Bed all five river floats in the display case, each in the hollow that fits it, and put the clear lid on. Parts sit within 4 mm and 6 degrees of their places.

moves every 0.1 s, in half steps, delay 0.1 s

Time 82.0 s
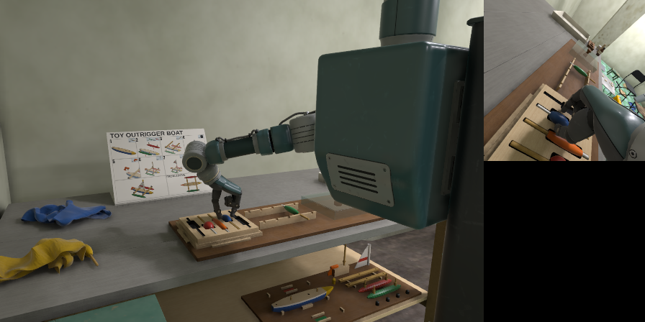C511 R492590500499600503588499547016t515524624i515567626m507544566r490541559l478540554e547523468

Rm500498504r500498504l501498503
R500498498m500500506l501499503
R500494498r500500502
R500486498m500500502r500500502
R502474498m499501502l500500501
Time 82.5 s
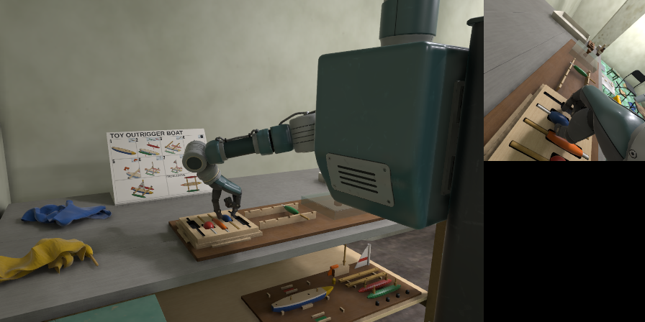C511 R492590500499600503588499547016t516525624i515569625m507543572r490540564l479539558e547523468

R506466499r500500502l500500501
R518468504r500501501l500500501
R535478512i500499500m500500501
R558490523e556492533
R575496529e570492539
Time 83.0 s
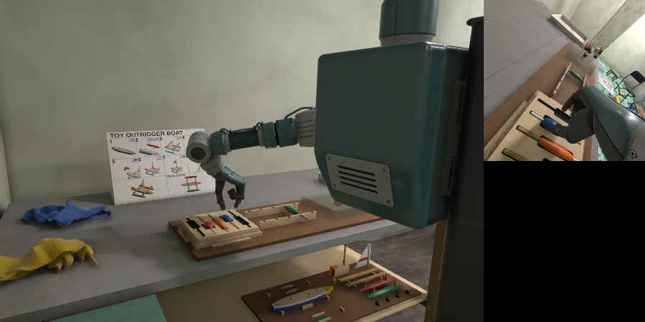C511 R496583501499600503588499547016t516525624i515569625m506544574r490540566l479539559e552520472

R588498535498502500500e582492538
R596498538e586496535
R598498538e591496529
R598500536498502498500e586494523
R596500538e585490517
